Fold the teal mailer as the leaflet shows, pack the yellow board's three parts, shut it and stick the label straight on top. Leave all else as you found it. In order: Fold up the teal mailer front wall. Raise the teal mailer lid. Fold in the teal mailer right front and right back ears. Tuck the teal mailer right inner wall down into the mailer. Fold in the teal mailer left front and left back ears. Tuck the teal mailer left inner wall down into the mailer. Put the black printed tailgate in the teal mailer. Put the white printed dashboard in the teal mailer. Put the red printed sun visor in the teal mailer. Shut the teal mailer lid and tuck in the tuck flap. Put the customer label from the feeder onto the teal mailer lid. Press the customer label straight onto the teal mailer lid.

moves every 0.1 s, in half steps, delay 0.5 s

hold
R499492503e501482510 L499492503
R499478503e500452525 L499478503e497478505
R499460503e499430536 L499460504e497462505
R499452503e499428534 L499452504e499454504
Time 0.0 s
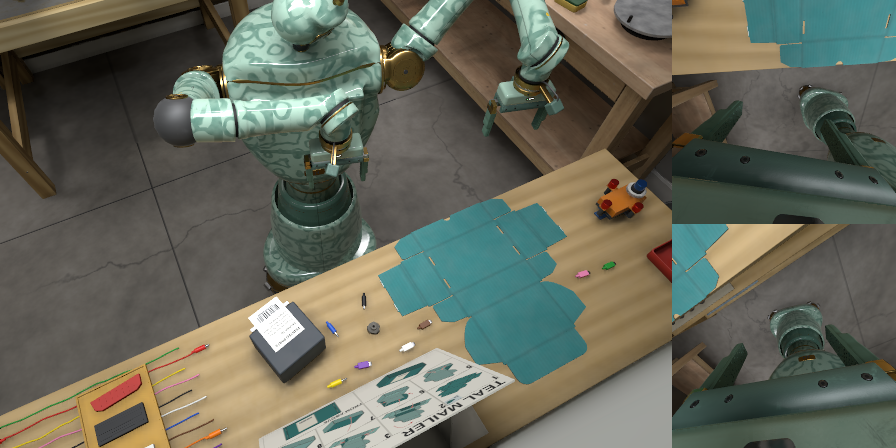C557 R494715421500600499401500484110e424650408 L596702448500600501401500484110e582634518

R500454500e501438527 L498454501e503454501
R501468497e502452518 L499468498e508460497
Re503474509 L501486496
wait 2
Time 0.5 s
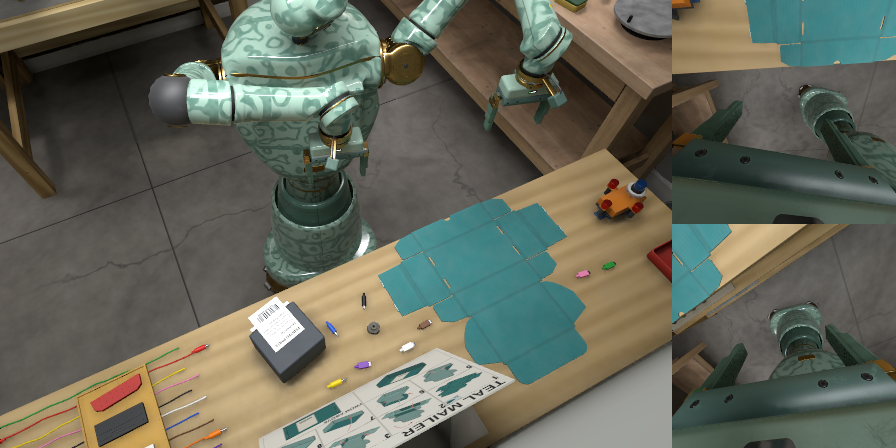C557 R493708422500600499401500484110e423638414 L596694449500600500401501484110e582628518

hold
hold
R487498494499488498500
R477502487497476497500
R467504482497468497500
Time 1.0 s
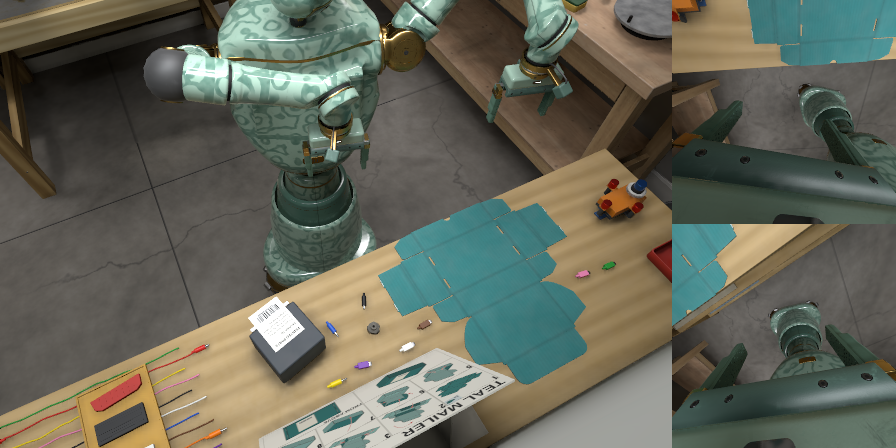C557 R494704421500600499401500484110e424632417 L596691448500600501401500484110e583623518

R463504478497464497500
R463504478499462496500
R463506478497462497500
R463506478497464497500
R463506478497462497500
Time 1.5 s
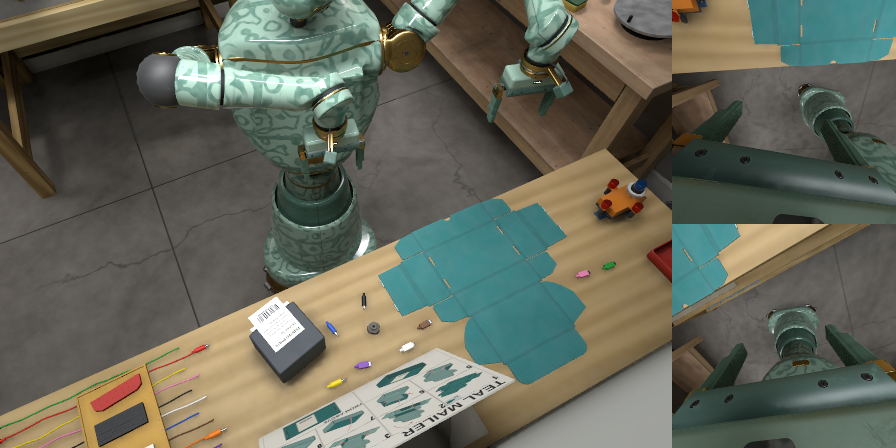C557 R490705419502600498405501470110e419634414 L596690448500600501401500484110e583623518

R463504478497462497500
R463504478497462497500
R463504478499464496500
R463504478499464496500
R463506478497462497500
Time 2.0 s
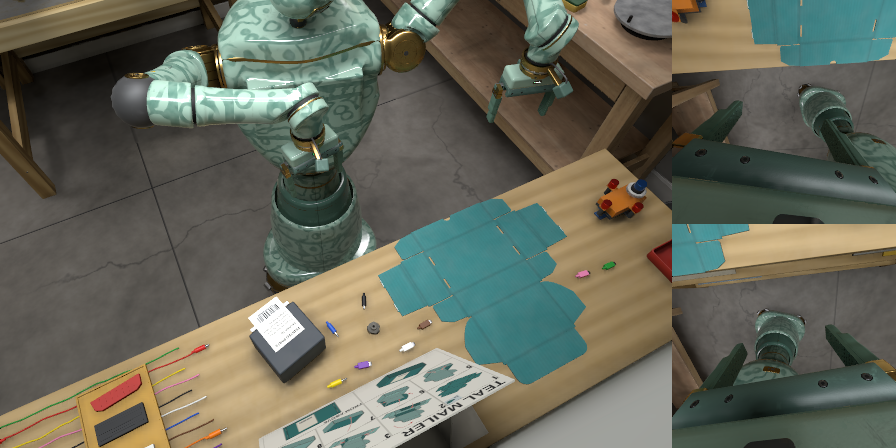C557 R480706413506600497420503440110e406642410 L596690449500600501401500484110e583623518

R464506480497462497500
R464506480497462497500
R463504478497462497500
R463504478497462497500
R464504480497464497500
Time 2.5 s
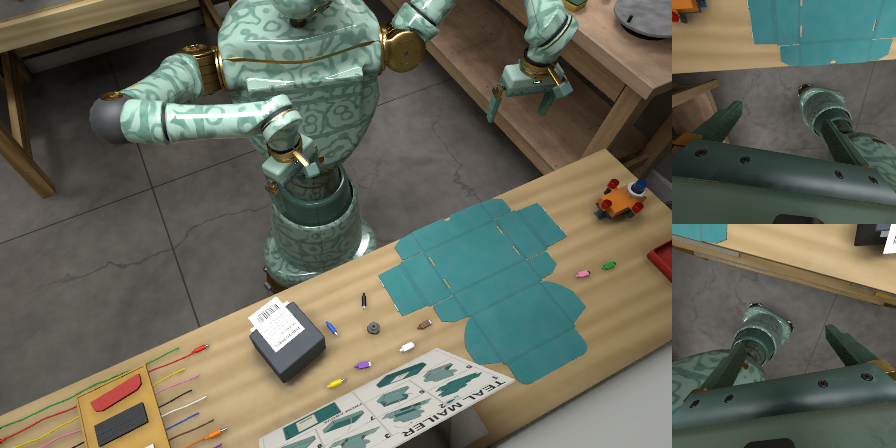C557 R470708408510599498445504416110e393651408 L596690448500600501401500484110e583623518

R464506480497462497500
R464506480497462497500
R463506478497462497500
R464504480497464497500
R469502483499468496500
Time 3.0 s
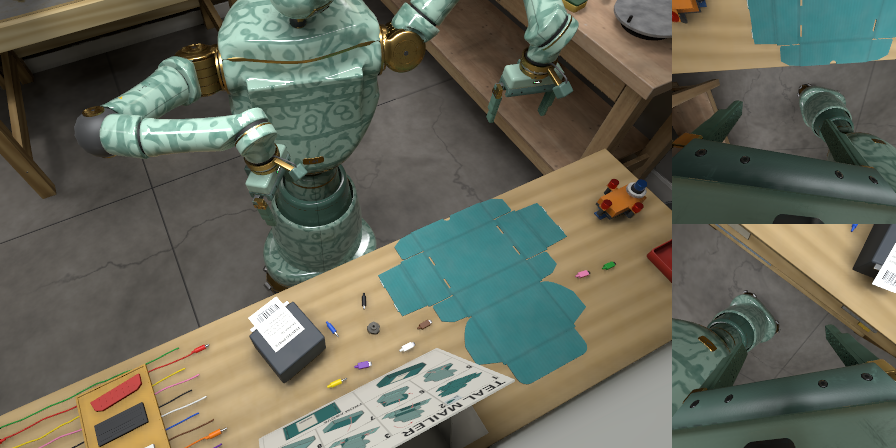C557 R461709402514599499477502403110e382660410 L596690448500600501401500484110e583623518

R474502485499474496500
R484502490497486499500
hold
hold
R501500502500500500500
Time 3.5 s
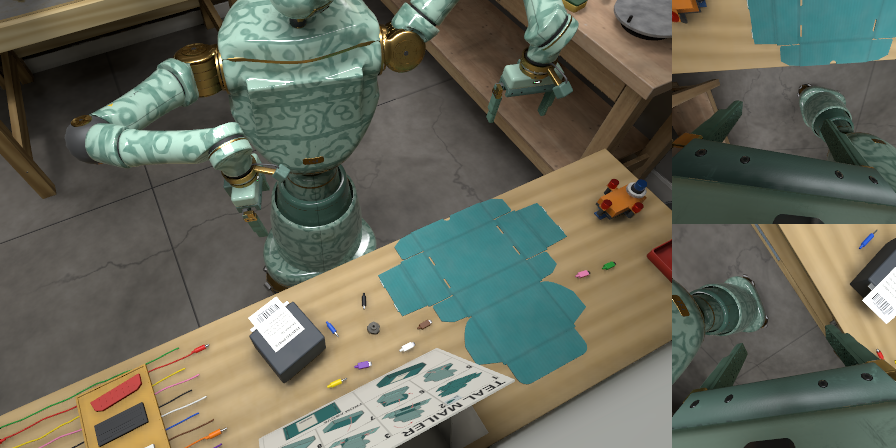C557 R452711397517599502509501400110e373667412 L596690448500600501401500484110e583623518

hold
hold
hold
L501500502
L501506502499502503500
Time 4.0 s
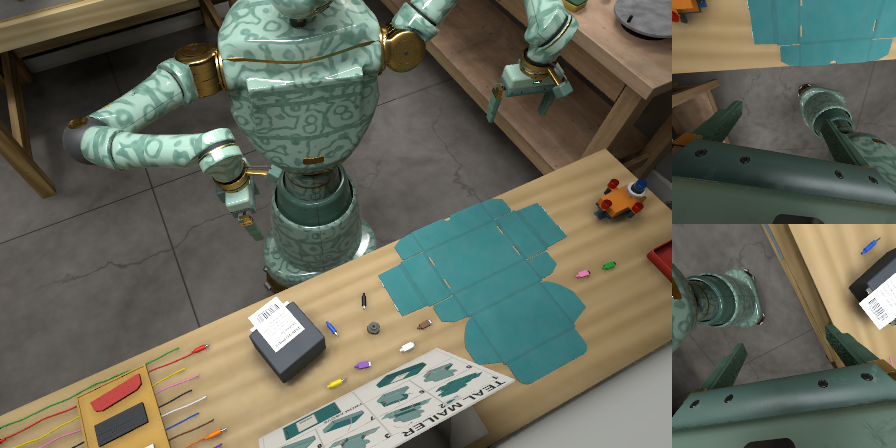C557 R450711396517598502516500401110e372669413 L596690449500600501401500484110e583623518

L501512504498502507500e520524510
L502520506497504511500e532538515
L500526506496508514500e542550518
L495534504495510516500e547560516
L489542499494514521500e552574512
L484550490493518523500e554586505
L477554482493522523500e557596494
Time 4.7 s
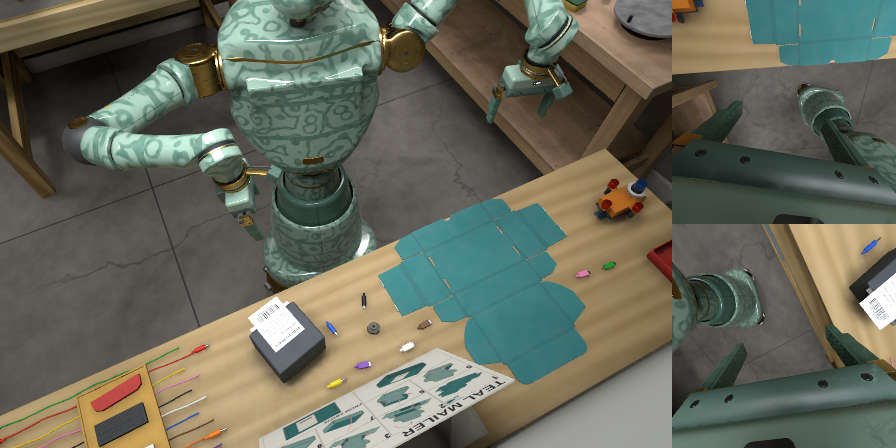C557 R450711396517598502516500401110e372669413 L596692449497600500401497485110e587627519

L467554475492526521500e555604482
L453554467490532520500e551610468
L441552456490538520500e546614447
L431546445489544518500e538610430
L420538438488548515500e527602411
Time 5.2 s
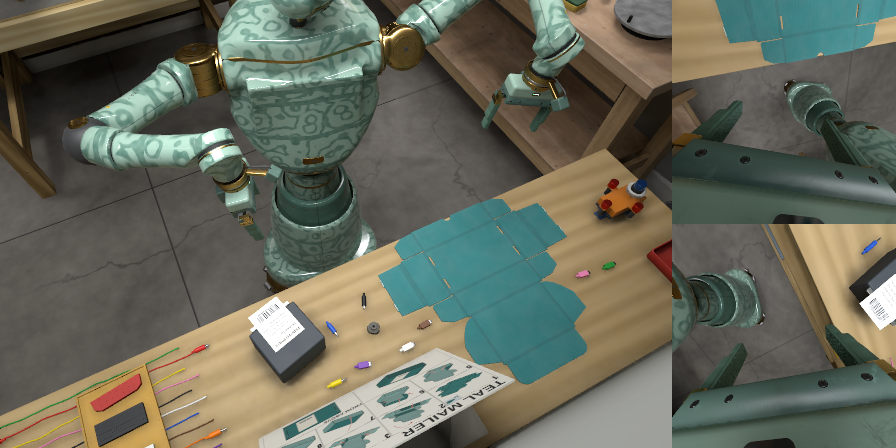C557 R450711396517598502516500401110e372669413 L594703448479598496402479498110e600647521

L411530435486550509500e517594398
L403518435485552505500e503580387
L398506435483554499500e491560379
L398498439482554496500e480542376
L399492443482552491500e470528377
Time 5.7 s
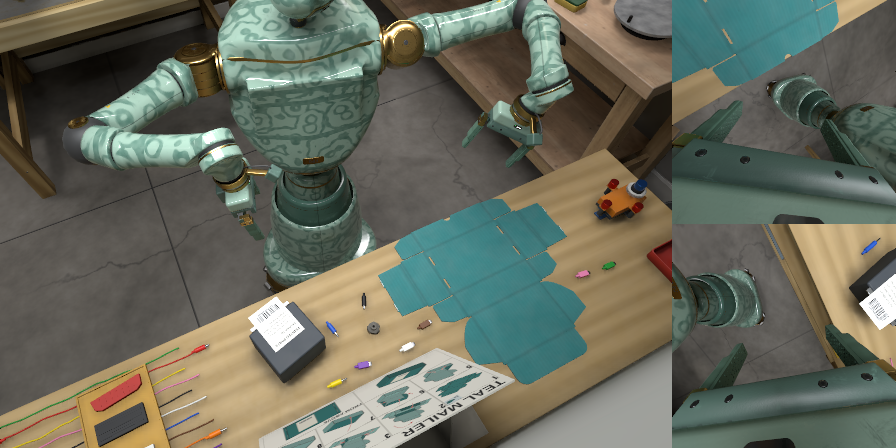C557 R450711396517598502516500401110e372669413 L580716437461592498412464532110e611675506

L401484451482550489500e461514382
L408480459481548487500e455502391
L415478467480544485500e456492405
L425478472480538485500e456486420
L434480478483532487500e456482430
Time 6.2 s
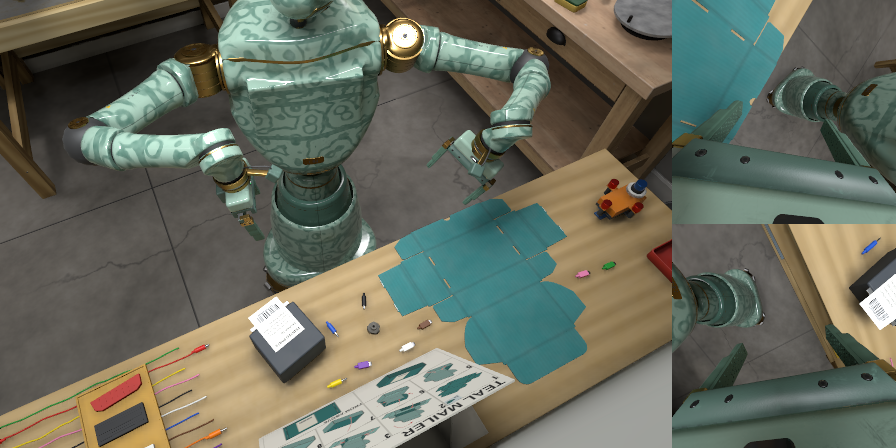C557 R450711396517598502516500401110e372669413 L554719420462592505439471573110e608690475

L446482484485526488500
L458486489488520489500
L470488493492514494500
L484492497495508497500
R501498502 L494496500497504499500
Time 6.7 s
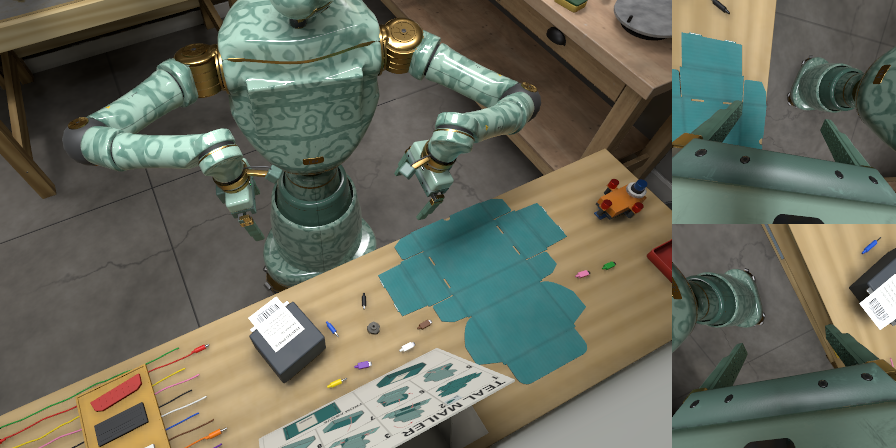C557 R450711396517598502516500401110e372669413 L532714410476597502470491595110e596688451

hold
hold
hold
B501502501
B504507506
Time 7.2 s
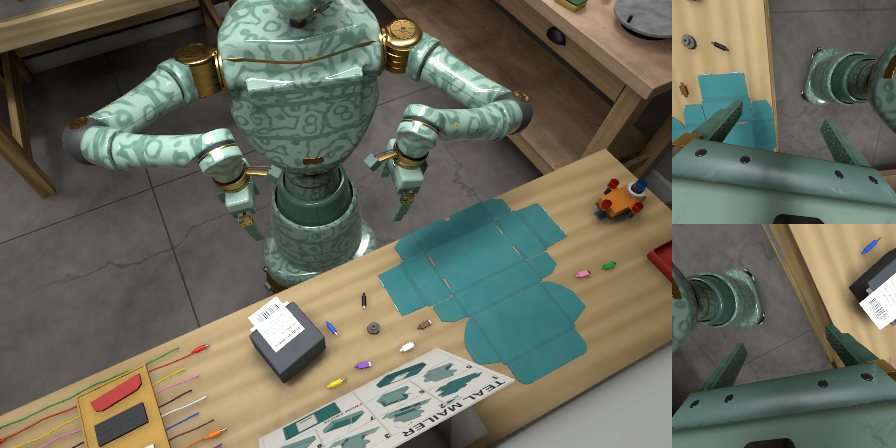C557 R450711396517598502516500401110e372669413 L524711408483598497484500599110e590685444

B508515512
B512523518
B515531523
B518537528
B521541532
B523545535
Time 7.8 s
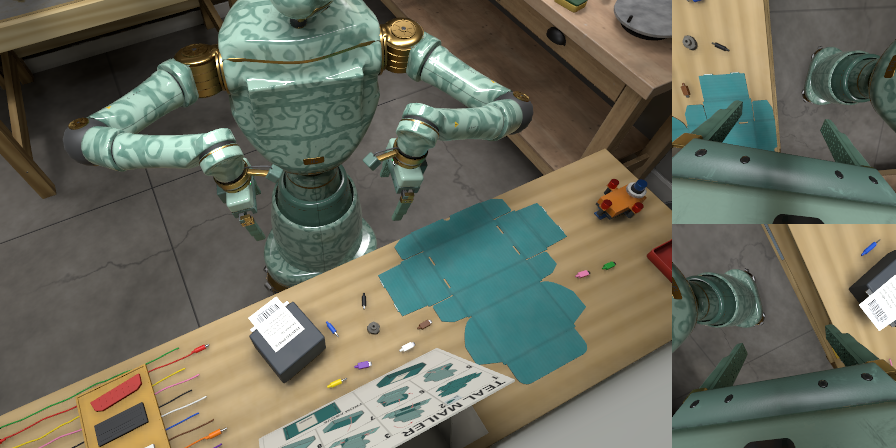C557 R454711395518598503517499402110e376669411 L528711408483599497482500598110e594685445

B523547537
B523547537
B523546536
B522544533
B520540530
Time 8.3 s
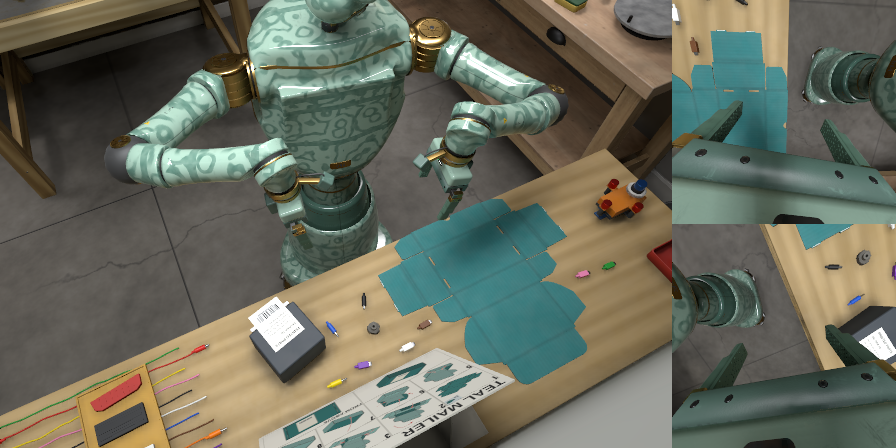C557 R483711388517598504526500403110e407669395 L555711408483598495474500596110e621685452

B517534526
B514527521
B510519515
B506511509
hold
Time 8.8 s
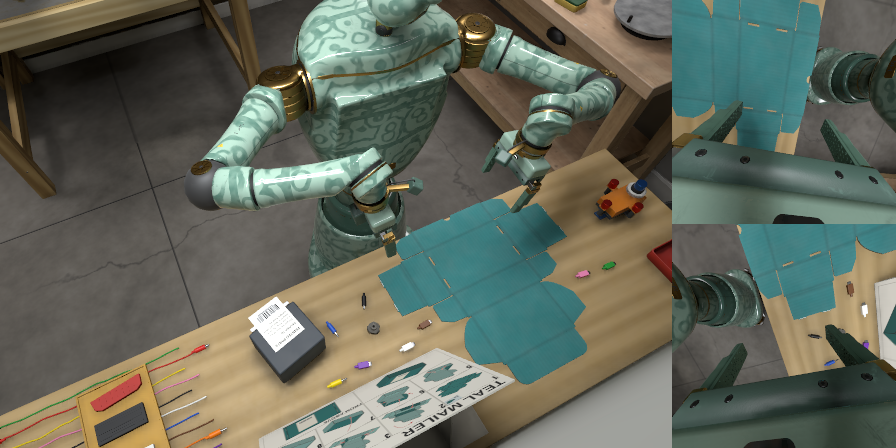C557 R527711383516598507539500408110e447669381 L596712413484598493461500592110e651685464

hold
hold
hold
hold
R528518495500500500460 L480518504496500495460
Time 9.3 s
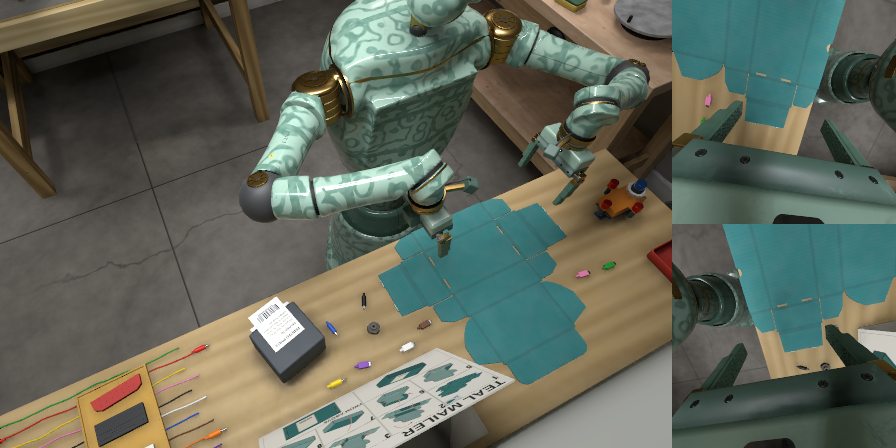C557 R542711383516598507544500410110e462669377 L610712416484598492456500590110e663685470

R553540489501500497460 L459538509492500490460
R575556486503500497460 L443554513489498487460
R585562482503500495460 L437558513487498485480
R589564481503500495460 L433562514486498484500
R589566481500502494463 L433562514486500484500e463534453
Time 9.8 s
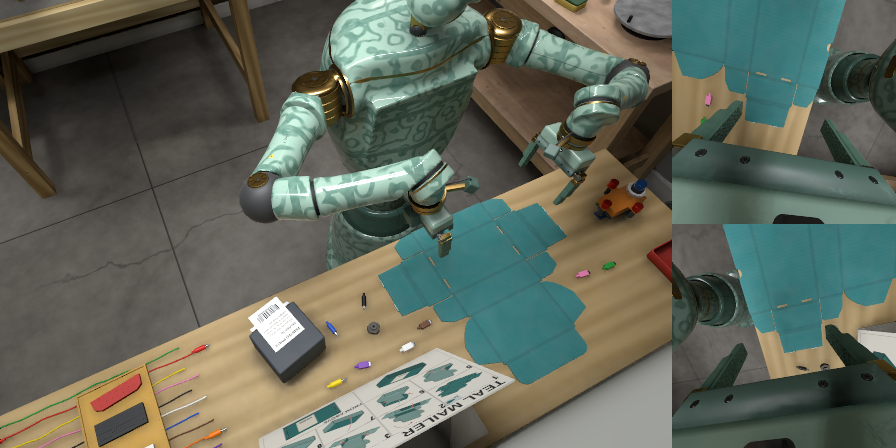C557 R542711383516598507544500410110e464669377 L609712416485598492456500590109e662686470

R589564481500502494500 L433562514486500484500e455534447
R589564483 L433562514486498484500e447528442
R590564481503500495500 L433562514486498484500e440524440
R587566482502500493500 L435560515488498483500e434520440
R573566484 L442550515489500487500
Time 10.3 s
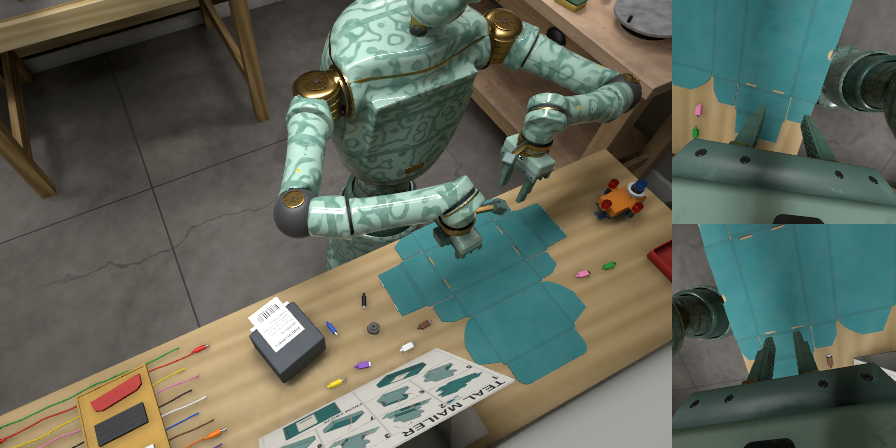C557 R562726378518598510544501410011e483680374 L594726419498598481456516588050e656693460

R556564490 L455538511491500490500
R532556494499502496500 L475522506494500494500
R511544501 L491508503
R494524513
R487512525
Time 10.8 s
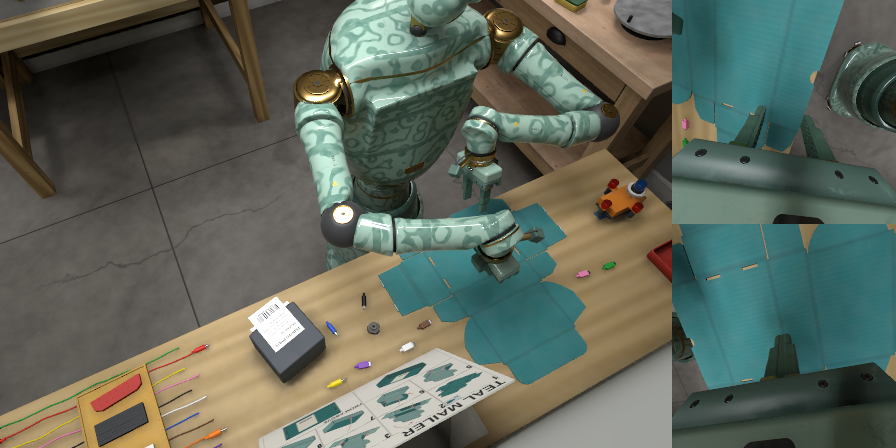C557 R585743373522597512544501410000e503692377 L577743422513594469459533585050e640699445

R487512523
hold
R497518503
R501522497
R501526497
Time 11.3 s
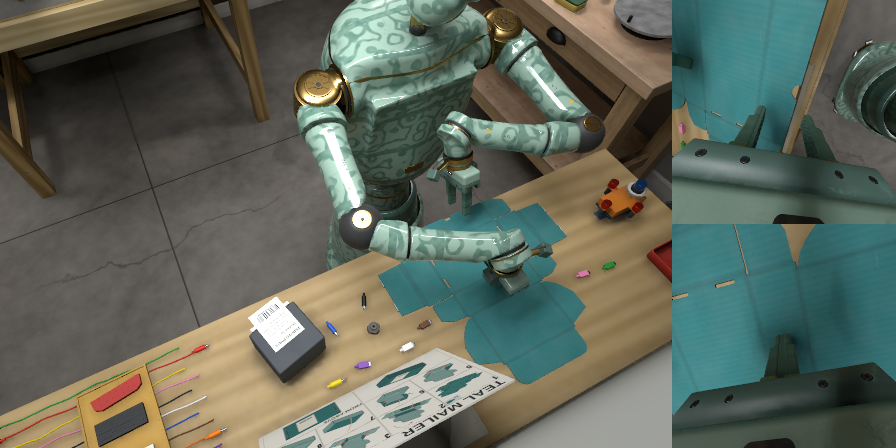C557 R590753373524597511543499410000e505697379 L572747423517592466460538583050e636699442

R501528497
R501530497
hold
hold
hold
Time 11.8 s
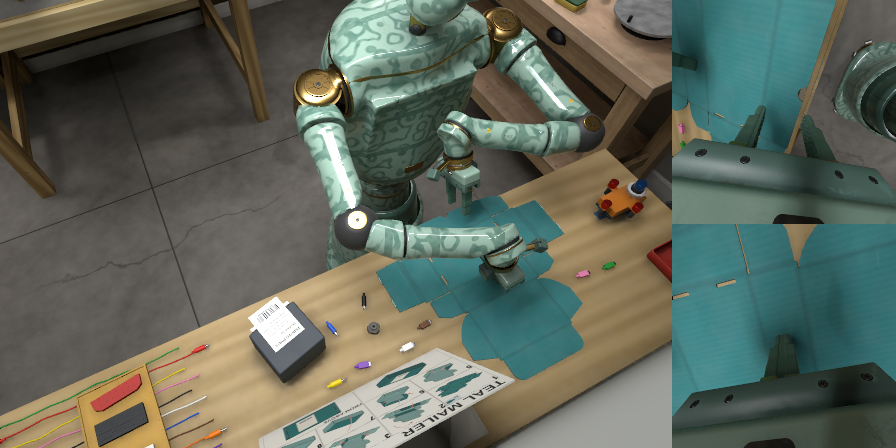C557 R589753375524596511543499410000e505697379 L572746424516592466460538583050e636699443

hold
L504500494
L504500492
L504502494
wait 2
L504524494
L507544489503500501500
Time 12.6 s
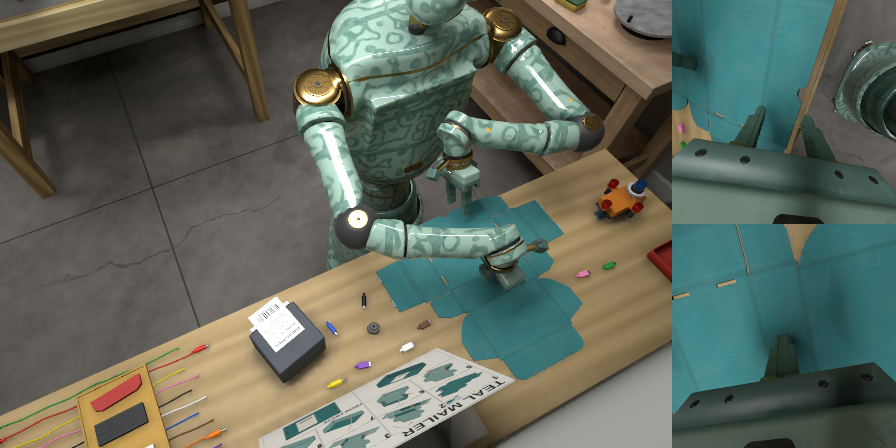C557 R589753375524596511543500410000e505697379 L572746423517592466460538583050e636700443

L510540484
L510516480500500500500e505526515
L509488482494500500500e505502503
L508466487489502497500e504478492
L510448484484502497500
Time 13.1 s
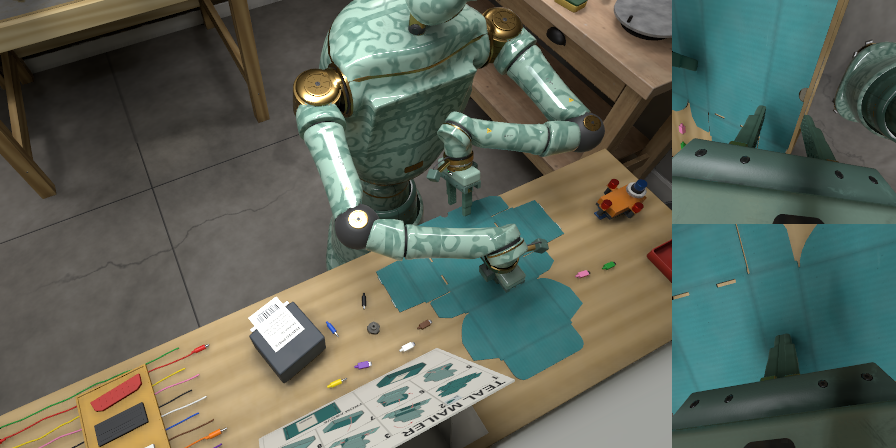C557 R589753375524596511543500410000e505697379 L573750423517593466460538583050e636704445

L512436479480502496500
L515424470478502499500
L518418460479504501500
L524422452486504503500e525466511
L527426447492504507500
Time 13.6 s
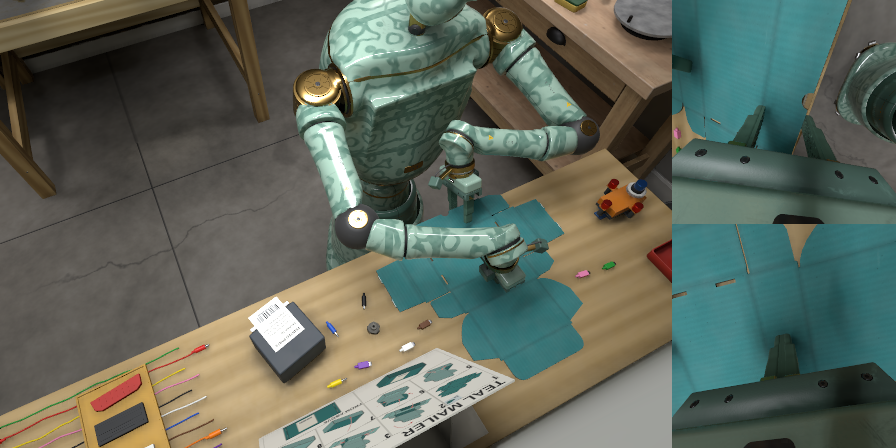C557 R589753375524596511543500410000e505697379 L574749420517591463461541583052e637703445

L529434442499504509500
L530440439502506512500
L530448439504506511500
L529458446504504511500e510508511
L518476467e504508505
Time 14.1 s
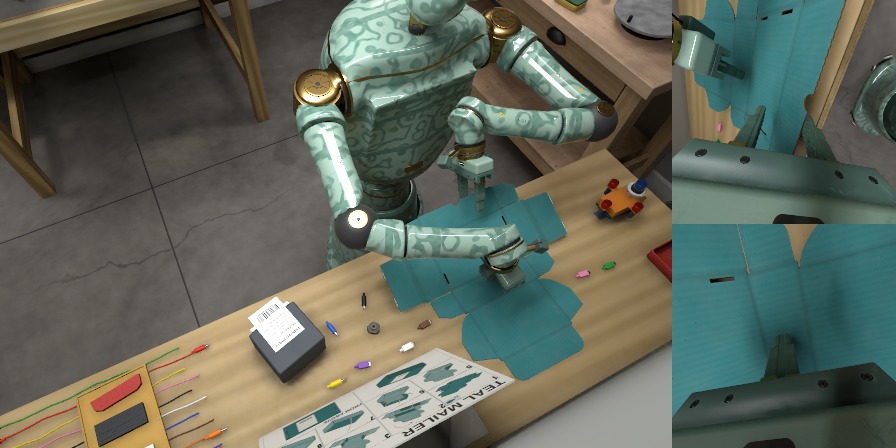C557 R589753375524596511543499410000e505697379 L577729413514586450463551577051e642692446

L508492487
hold
hold
L497506505500500500460
L494512515500500500460
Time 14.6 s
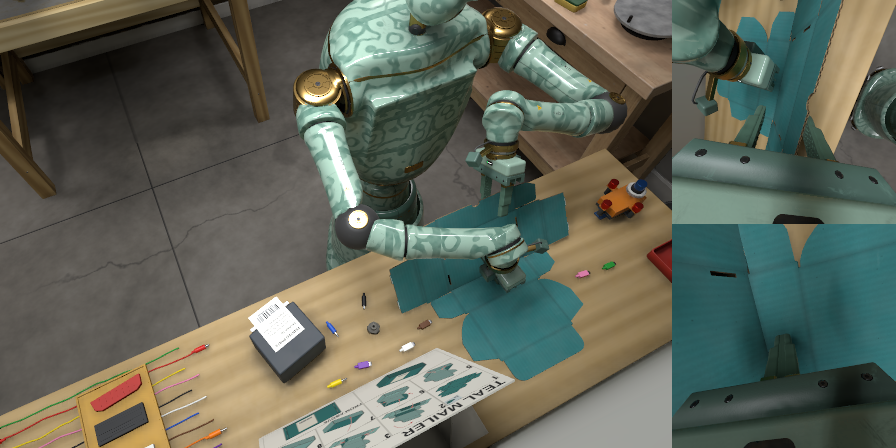C557 R589753374524596511543499410000e505697379 L584716400504588453462545581050e646692449

L492514520501500502460
L491512518501500502482
L496508512
L497506505503500501500
L494516513509500508500
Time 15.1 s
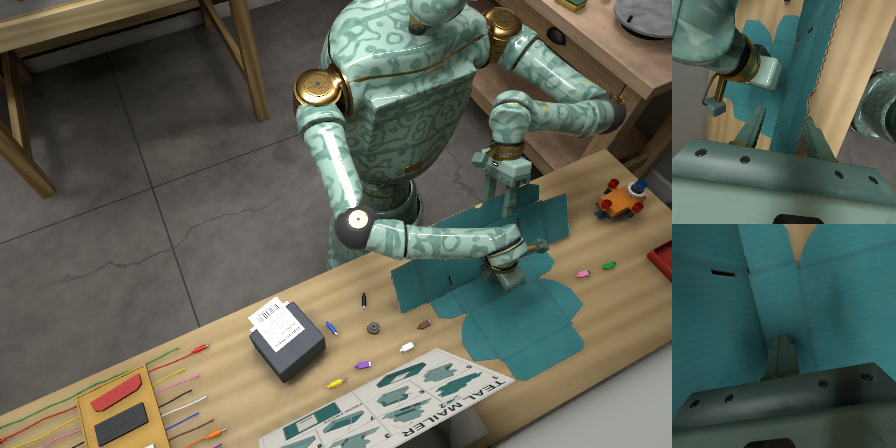C557 R589753374524596511543499410000e505697379 L583716401504588452462546580033e646692449

R500526500 L489530525515502514500
R500506500 L486542528525502517500
R499484498 L487550523530502520500e501546515
R493462498500500500500 L491554518529500518500e499552515
R484448501497500497500 L490556516527500516500e497552518
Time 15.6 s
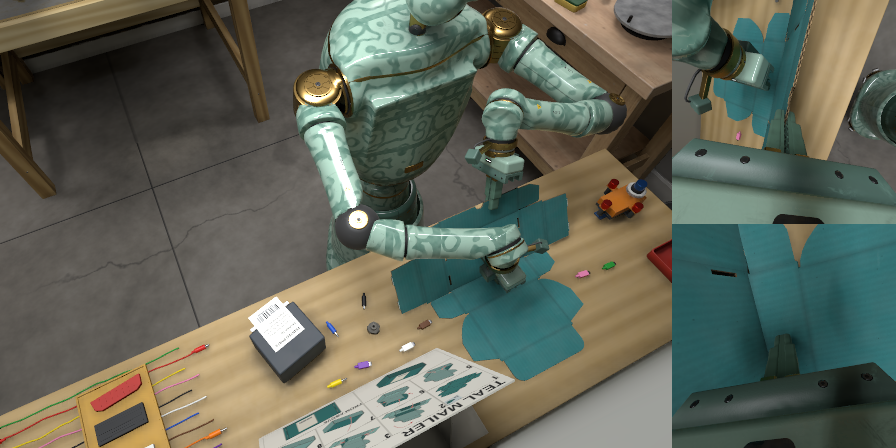C557 R589753374524596511543499410000e505697379 L582718405503588453462545581002e647693450

R464458506492502494500 L494554513524500515500e496546518
R449472511489504493500 L496554508523500513500e493544517
R439482512489504491500 L497552503520500510500e492542515
R437486513491504490500 L498548501518498509500
R442494521491504492500 L501530502513498506500
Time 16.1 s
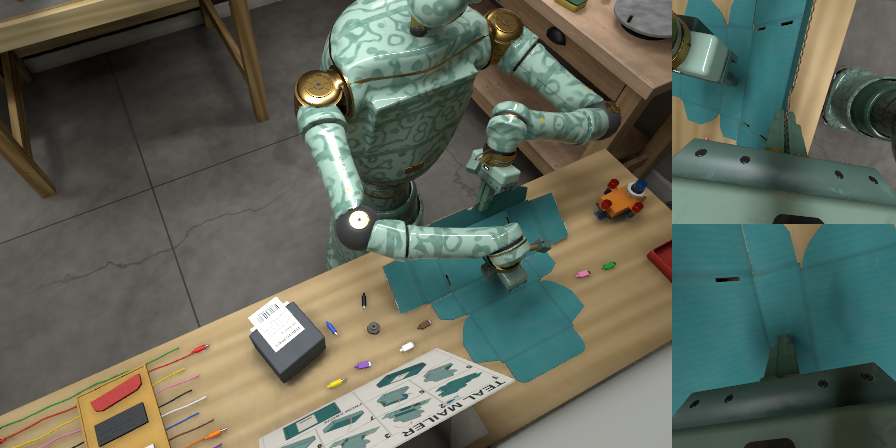C557 R588748374524597511543499410000e503694377 L579730411491596472458521588003e647702453

R451504531492504494500 L501512502
R473520540
R490536541
R501548527500500500500 L501500502501500502500
R502554512
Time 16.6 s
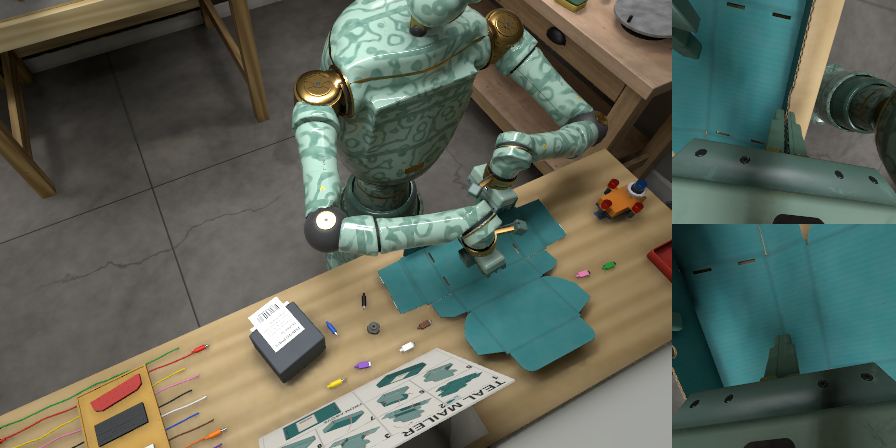C557 R574742377531595500539487409000e484692374 L578743412482598490457502590003e645711456

R501548502
R500536500 L498502501
R498526501
hold
hold
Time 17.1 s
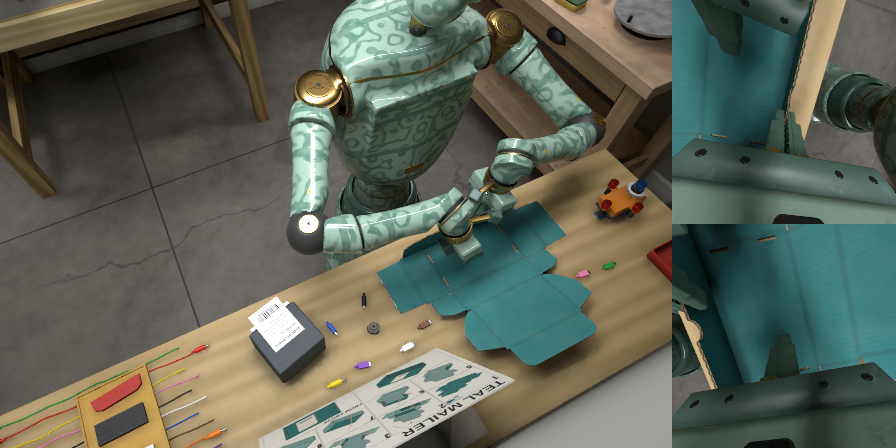C557 R570749385533594497538483409000e481698376 L578743412482598491457500590003e645711456

L510496484501500504540
L520494470499500504540
L525496462499500504540
L527496461499502503540
L527498461499502503540
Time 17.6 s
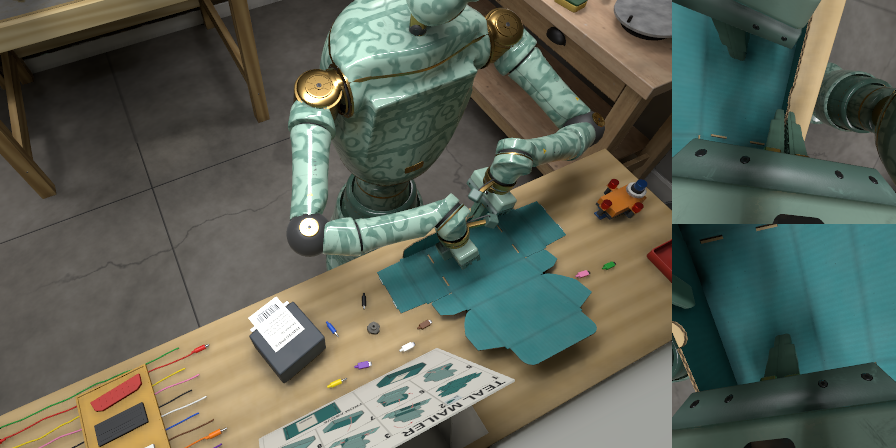C557 R570753385534594496537483409000e480699376 L578744412482598490457501590003e645712456

L525496460495500504531
L522496459489500506500e494520508
L520496458482502508500
L516500453476502504500
L513504451472500497500
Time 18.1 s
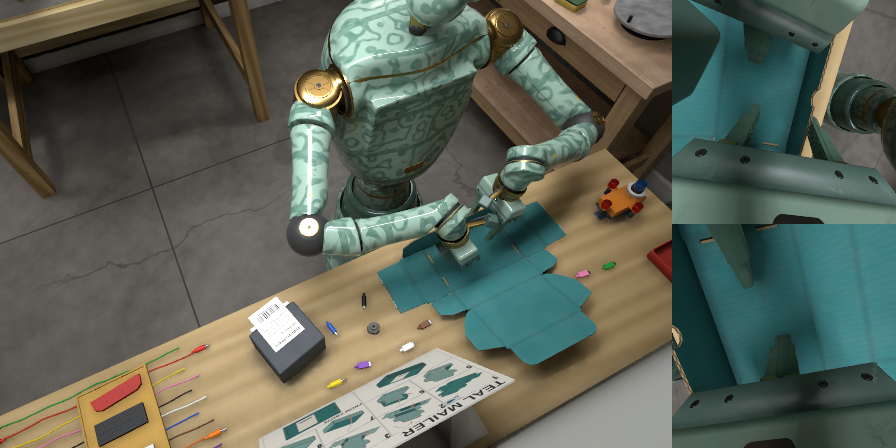C557 R570753385534594496537482409000e480699376 L583742405479597490458500591088e646711457

L508510460475498496500
L506516473484498495500
L504520482491498497500
L505526484492498496500
hold
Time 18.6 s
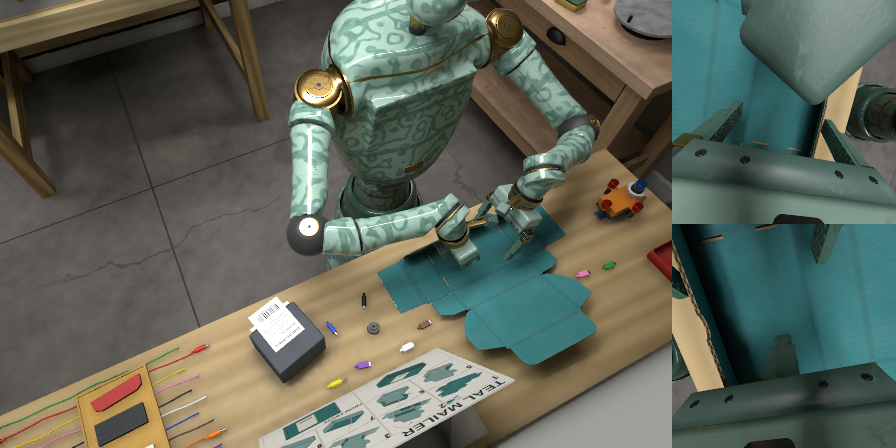C557 R570753385534594496537482409000e480699376 L587742395474594478459510591110e644717459

hold
hold
L503520489
hold
hold
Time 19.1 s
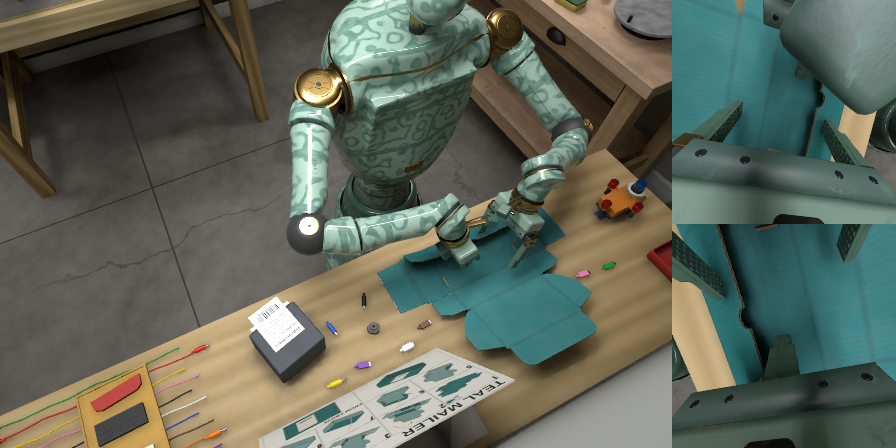C557 R570753385534594495537482409000e480699376 L588743391475592470459518590110e643720460

hold
hold
hold
hold
hold
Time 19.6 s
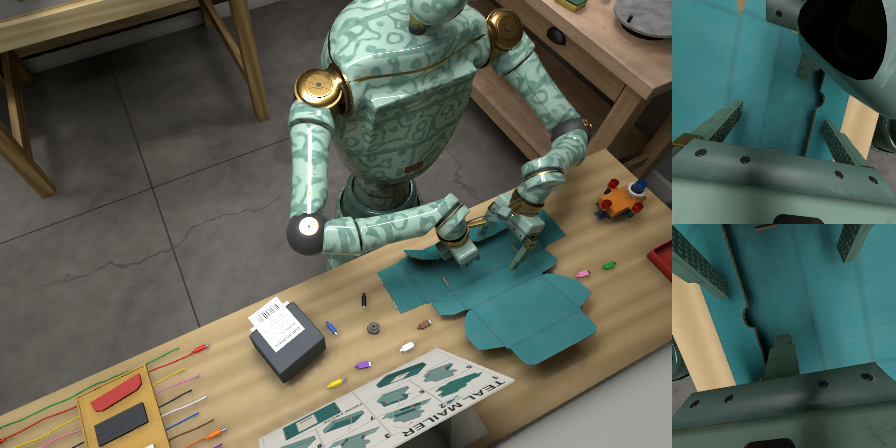C557 R570753385534594495537482409000e480699376 L589744391475592471459518590110e643720460

hold
hold
hold
hold
L500512494495500497500
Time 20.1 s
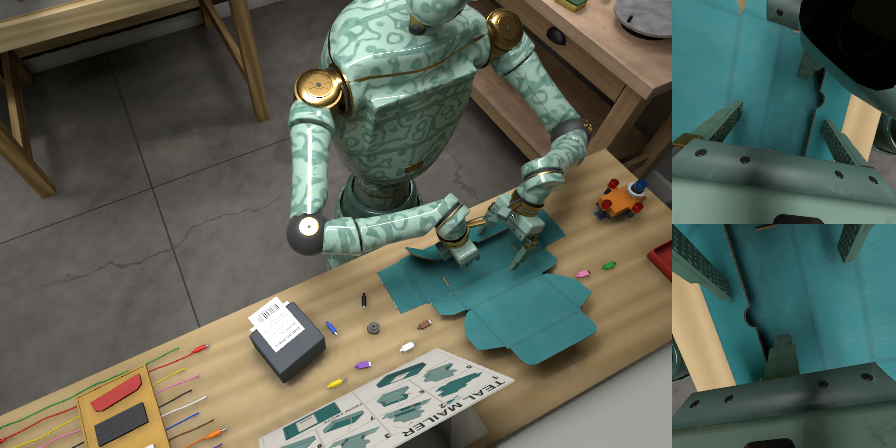C557 R570753385534594496537482409000e480699376 L589744391476592470459518589110e642720460

hold
hold
hold
hold
hold
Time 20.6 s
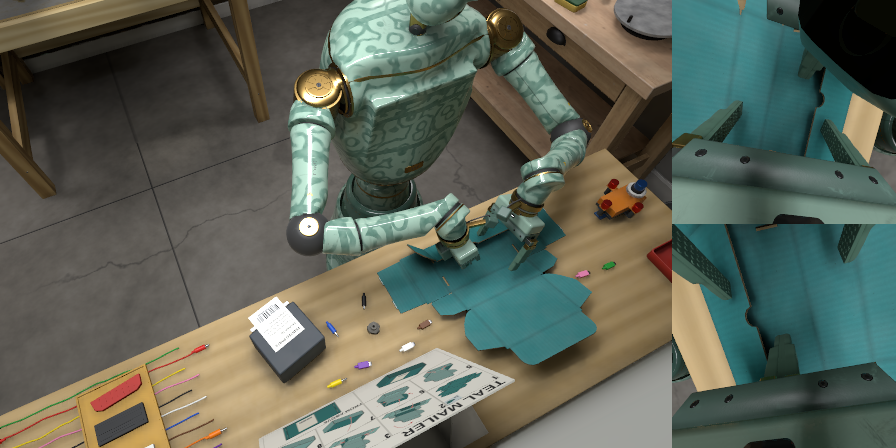C557 R570753385534594496537482409000e480699376 L589744390476592470459519589110e642721461

hold
hold
hold
hold
hold
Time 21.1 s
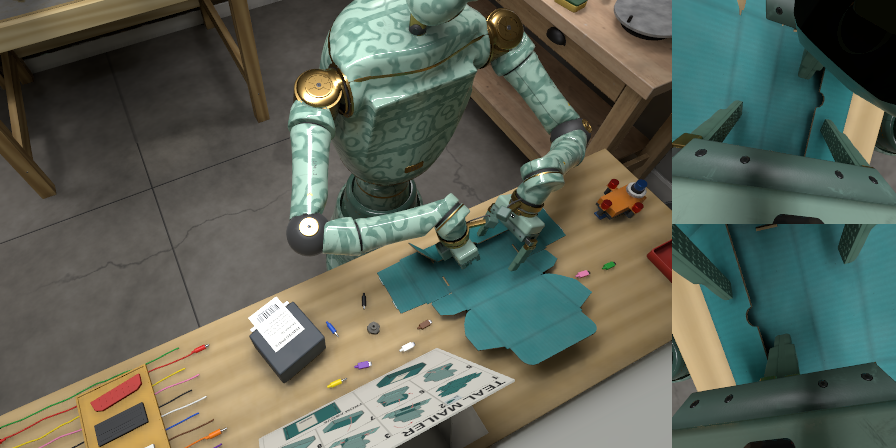C557 R570753385534594496537482409000e480699376 L589744390476592469459519589110e642721461

hold
hold
hold
hold
R498502501
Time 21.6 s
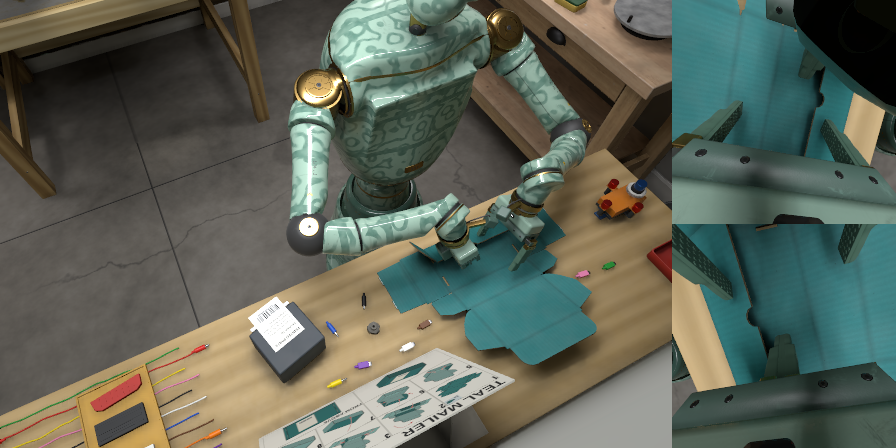C557 R570753385534594496537482409000e480699376 L589744390476592469459519589110e642721461

R498476501 L498510494
R499446503
R499428509499498498500
R493450530499496496500
R489482550497494492500
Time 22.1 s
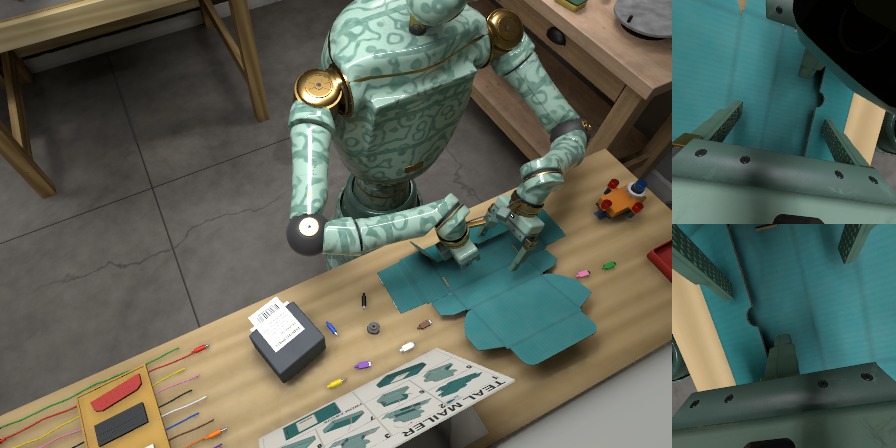C557 R570753385534594496537482409000e480699376 L589745390476592469459519589110e642721461

R487506557495494491500
R488518552496496493500
R493530530499498496500
R499536509 L499504498
R503534495 L503486497
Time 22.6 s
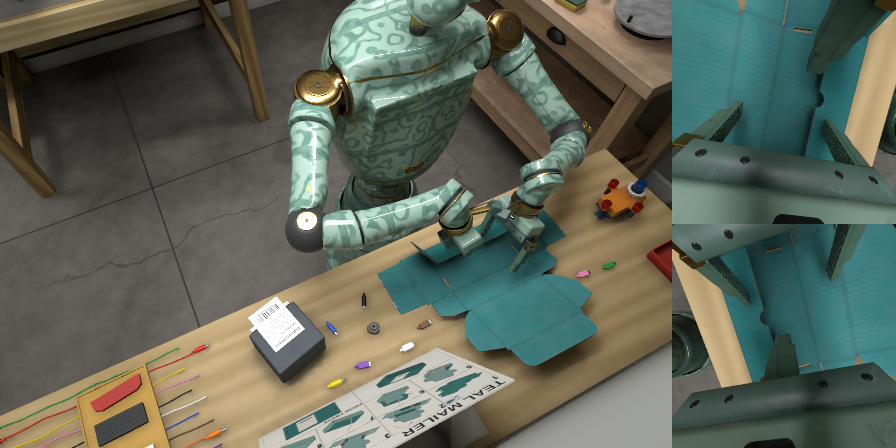C557 R569741389535593496539482410000e479692375 L589745390476592469459520589110e642721461

R502526493 L513462494
R501516497 L527444487e513468487
L542440480500498500500
L554450467508492497500
L563464460515486493500
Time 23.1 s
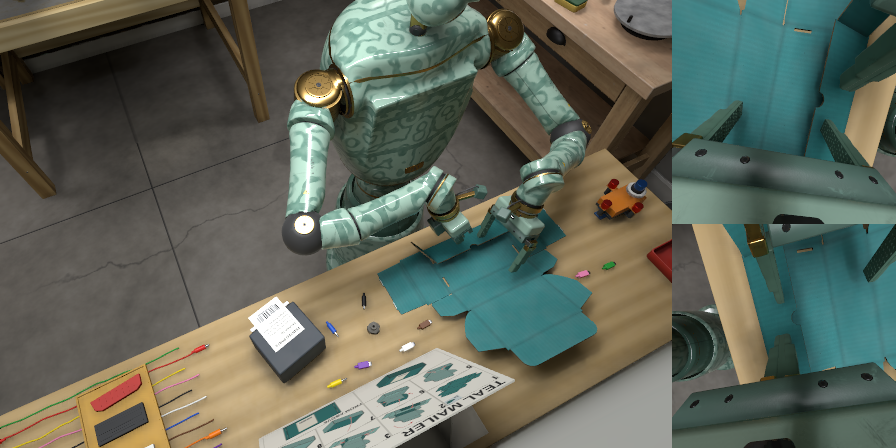C557 R567747398540592495540478411000e478698376 L589744389476592469459520589110e643720460

L563482456520482491500
L560496457522478489500
L557502456522476489500
R500510500 L558502458523476488500
L558502458524476490500
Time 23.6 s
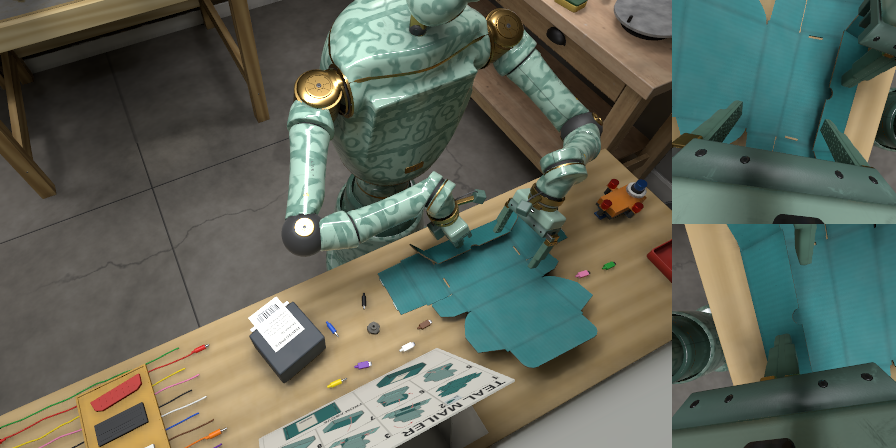C557 R568749397540591494540477411000e478699376 L599731384479593471456518588110e646709455

L558502458522476489500
L549504463520480489500
L539502470516484491500
L522502482509490495500
hold
